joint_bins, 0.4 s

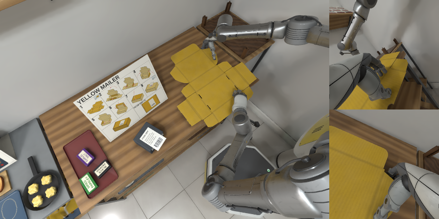R joints 59 28 -67 54 66 -59 51, 759 -179 44, -38 21 -90, 90 -14 -41, 104, tips 9 -10 133, 25 112 135, 7 112 136, -11 114 132. L joints 9 23 -71 102 -36 -28 58, 406 -94 16, 32 -36 -88, -58 66 -48, 46, tips 14 -21 134, 25 -83 135, 6 -83 135, -11 -83 131. Torso joints 837. Base. Camera 258 496 916, 37 -22 -90, -59 -80 -5

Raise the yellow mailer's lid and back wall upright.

120 138 128 158 116 123 149 255 128 128 128 128 128 128 128 128 128 128 128 128 137 131 120 136 142 114 124 140 128 129 128 128 128 128 128 128 128 128 128 128 128 128 128 128
